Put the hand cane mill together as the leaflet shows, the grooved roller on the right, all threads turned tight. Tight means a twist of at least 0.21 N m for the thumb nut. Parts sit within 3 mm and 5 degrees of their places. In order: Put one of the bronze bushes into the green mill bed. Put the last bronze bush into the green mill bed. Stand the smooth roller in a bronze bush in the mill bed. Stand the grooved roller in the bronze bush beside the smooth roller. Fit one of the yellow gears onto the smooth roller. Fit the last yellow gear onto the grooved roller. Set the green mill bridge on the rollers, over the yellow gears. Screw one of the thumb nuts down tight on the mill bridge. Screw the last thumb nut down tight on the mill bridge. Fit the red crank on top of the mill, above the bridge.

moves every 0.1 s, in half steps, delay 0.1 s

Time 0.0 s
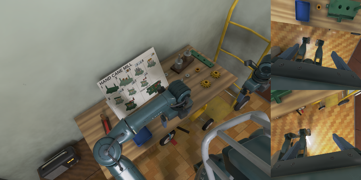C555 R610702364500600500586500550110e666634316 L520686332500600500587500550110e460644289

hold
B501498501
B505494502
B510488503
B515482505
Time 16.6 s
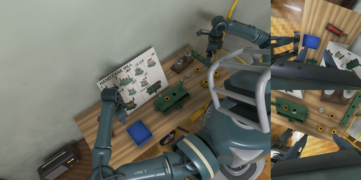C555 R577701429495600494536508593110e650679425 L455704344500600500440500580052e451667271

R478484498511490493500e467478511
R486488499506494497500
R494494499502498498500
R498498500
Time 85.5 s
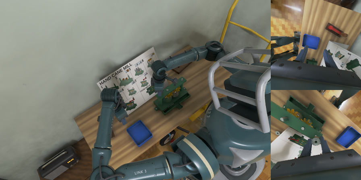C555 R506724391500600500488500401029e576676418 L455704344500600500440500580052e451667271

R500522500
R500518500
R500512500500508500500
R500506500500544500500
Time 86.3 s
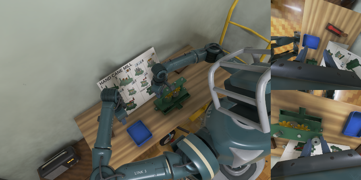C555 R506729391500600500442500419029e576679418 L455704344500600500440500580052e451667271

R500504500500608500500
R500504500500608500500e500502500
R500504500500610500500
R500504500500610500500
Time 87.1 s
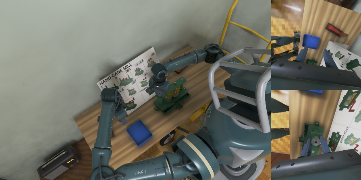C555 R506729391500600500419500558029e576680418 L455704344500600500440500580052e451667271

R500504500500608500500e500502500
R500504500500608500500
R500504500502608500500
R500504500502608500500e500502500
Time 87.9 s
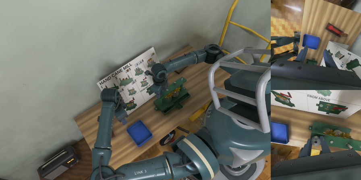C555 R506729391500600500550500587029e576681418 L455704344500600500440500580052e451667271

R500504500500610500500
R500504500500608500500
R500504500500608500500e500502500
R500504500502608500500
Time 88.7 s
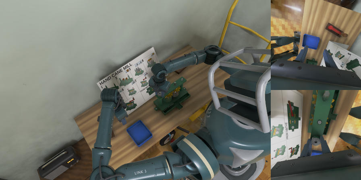C555 R506729391500600500581500442029e576683418 L455704344500600500440500580052e451667271

R500504500500526500500
hold
hold
R500504500500500500510
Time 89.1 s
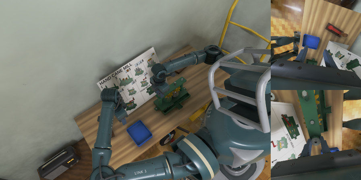C555 R506729391500600500561500421029e576682418 L455704344500600500440500580052e451667271

R500504500500500500509
hold
hold
R500498500500492500500
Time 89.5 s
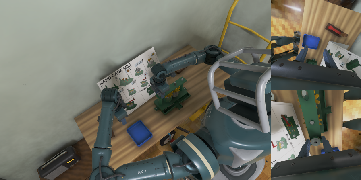C555 R506730391500600500561500421039e576683418 L455704344500600500440500580052e451667271

R500500500500454500500
R500500500500412500500
R500500500500390500500
R500500500500386500500
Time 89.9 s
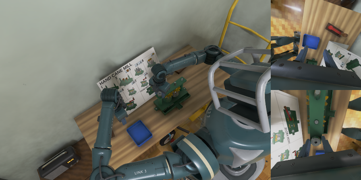C555 R506730391500600500583500445038e576683418 L455704344500600500440500580052e451667271

R500500500500386500500e498492500
R500500500500388500500
R500500500500388500500
R500500500500386500500
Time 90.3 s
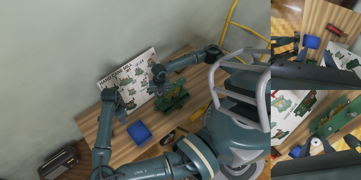C555 R506730391500600500597500524038e576682418 L455704344500600500440500580052e451667271

R500500500500386500500e498494500
R500500500500386498500
R500500500500386498500
R500500500500386500500
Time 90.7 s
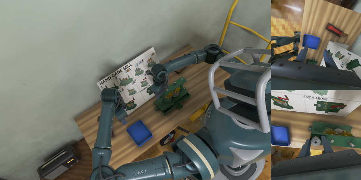C555 R506730391500600500547500588038e576681418 L455704344500600500440500580052e451667271

R500500500500386500500e504490502
R500500500500386500500
R500500500500388500500
R500500500500388500500
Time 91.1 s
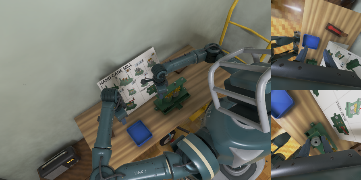C555 R506730391500600500467500594038e576680418 L455704344500600500440500580052e451667271

R500500500500386500500
R500500500500386498500
R500500500500386498500e500490500
R500500500500386500500
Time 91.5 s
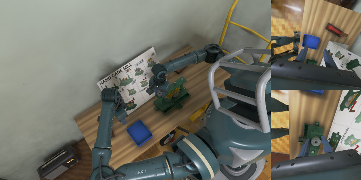C555 R506730391500600500408500539038e576680418 L455704344500600500440500580052e451667271

R500498500500386500500
R500500500500386500500
R500500500500388500500
R500500500500388500500e498494500
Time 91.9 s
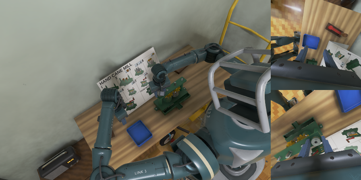C555 R506730391500600500409500458038e576680418 L455704344500600500440500580052e451667271

R500500500500386500500
R500500500500386500500
R500500500500386500500
R500500500500394498500
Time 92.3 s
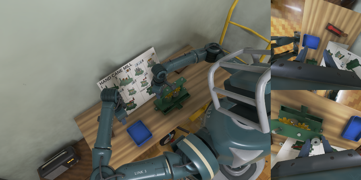C555 R506730391500600500469500405038e577679418 L455704344500600500440500580052e451667271

R500500500500432498500
Re500492500
hold
hold
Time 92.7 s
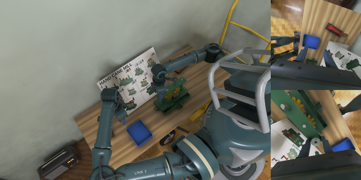C555 R506730391500600500520500402038e576679418 L455704344500600500440500580052e451667271

R500502500500500500500
hold
R500500500500500500485
hold
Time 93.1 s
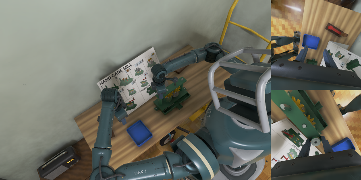C555 R506730391500600500520500402038e576679418 L455704344500600500440500580052e451667271

hold
hold
hold
R500500500500500500494
R500500500500524500500
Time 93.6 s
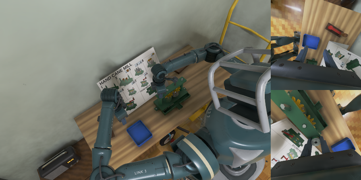C555 R506730391500600500520500402027e576679418 L455704344500600500440500580052e451667271

R500498500500570502500
R500498500500602502500
R500498500500612500500
R500498500500614500500e500496500
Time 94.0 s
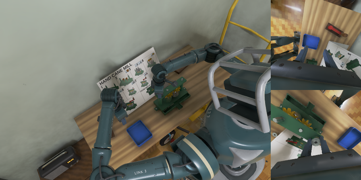C555 R506730391500600500477500403027e576679418 L455704344500600500440500580052e451667271

R500498500500614500500
R500498500500614500500
R500498500500614500500
R500498500502614500500e500496500
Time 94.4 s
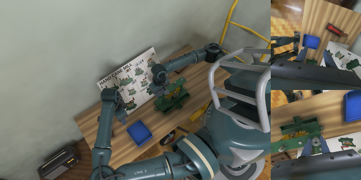C555 R506730391500600500413500451027e576680418 L455704344500600500440500580052e451667271

R500498500502614500500
R500498500500614500500
R500498500500614500500
R500498500502614500500e500496500
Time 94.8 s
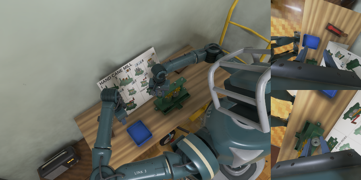C555 R506730391500600500405500532027e576680418 L455704344500600500440500580052e451667271

R500498500502614500500
R500498500500614500500
R500498500500614502500
R500498500502614500500e500496500
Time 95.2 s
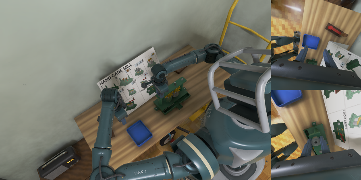C555 R506730391500600500460500592027e576681418 L455704344500600500440500580052e451667271

R500498500500614500500
R500498500500614500500
R500498500502614500500
R500498500502614500500
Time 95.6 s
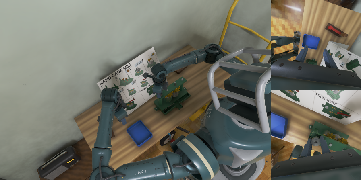C555 R506730391500600500541500591027e576681418 L455704344500600500440500580052e451667271

R500498500502614500500e500496500
R500498500500614500500
R500498500500614500500
R500498500502614500500
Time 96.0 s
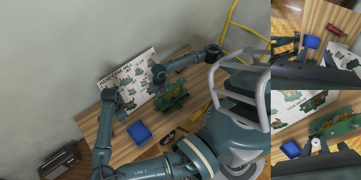C555 R506730391500600500595500531027e576681418 L455704344500600500440500580052e451667271

R500498500502614500500
R500498500502614500500e502500500
R500498500500612500500
R500498500500588500500
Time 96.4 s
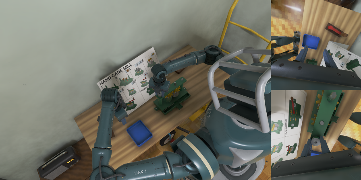C555 R506730391500600500587500451027e576683418 L455704344500600500440500580052e451667271

R500498500502546500500
hold
hold
hold
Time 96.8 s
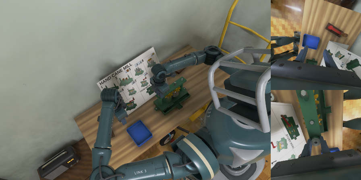C555 R506730391500600500561500420027e576683418 L455704344500600500440500580052e451667271

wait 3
R502496500
hold
hold
R502496500500500500511
hold
hold
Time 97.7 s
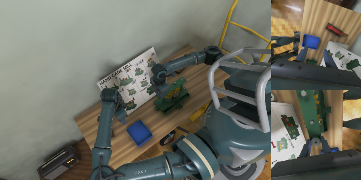C555 R506730391500600500561500420037e576683418 L455704344500600500440500580052e451667271

R500502500
R500502500500476500500
R500502500500434500500e498494500
R500500500500406500500
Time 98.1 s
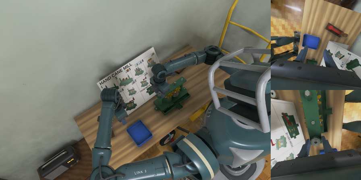C555 R506730391500600500570500429038e576683418 L455704344500600500440500580052e451667271

R500500500500396500500
R500500500500394500500
R500500500500394500500e498494500
R500500500500394500500
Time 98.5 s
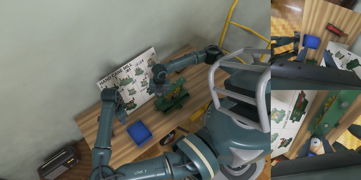C555 R506730391500600500600500497038e577683418 L455704344500600500440500580052e451667271

R498500500500394500500
R500500500500394500500
R500500500500394498500e500492500
R500500500500394498500
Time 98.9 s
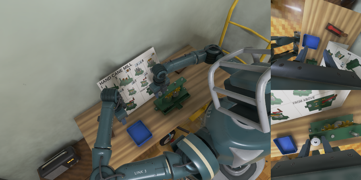C555 R506730391500600500574500568038e577682418 L455704344500600500440500580052e451667271

R500500500500394500500
R500500500500394500500
R500500500500394500500e498490500
R500500500500394500500
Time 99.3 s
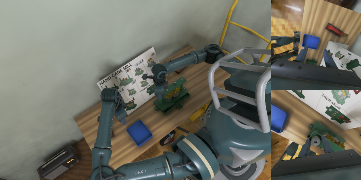C555 R506730391500600500505500600038e577681418 L455704344500600500440500580052e451667271

R500498500500394500500
R500500500500394500500
R500500500500394498500
R500500500500394498500
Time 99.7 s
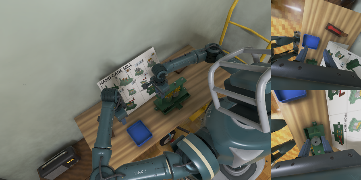C555 R506730391500600500434500575038e577680418 L455704344500600500440500580052e451667271

R500500500500392500500e498492500
R500500500500392500500
R500498500500394500500
R500500500500394500500
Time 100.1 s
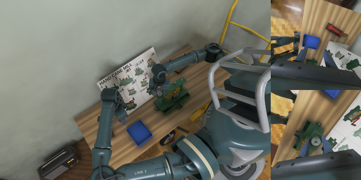C555 R506730391500600500400500506038e577679418 L455704344500600500440500580052e451667271

R500502500500394500500
R500500500500394500500e500498500
R500500500500394500500
R500500500500394500500
